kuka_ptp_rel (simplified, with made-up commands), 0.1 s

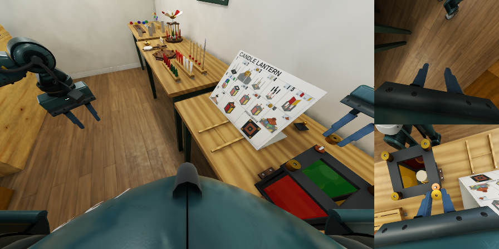R joints 99 93 -84 113 -63 105 -89, 299 -391 227, -16 33 -93, 91 42 -1, 24. L joints 97 72 -90 113 -85 96 -93, 400 339 182, -1 0 -100, -72 70 0, 40. Torso joints 429. Base. Head 0 49. Camera 108 0 495, 66 0 -75, 0 -100 0

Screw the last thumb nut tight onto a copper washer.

R: PTP_REL {A1 -0.10, A2 0.18, A3 -0.05, A4 0.39, A5 -0.01, A6 -0.23, A7 0.12}
R: GRIP(0.3)
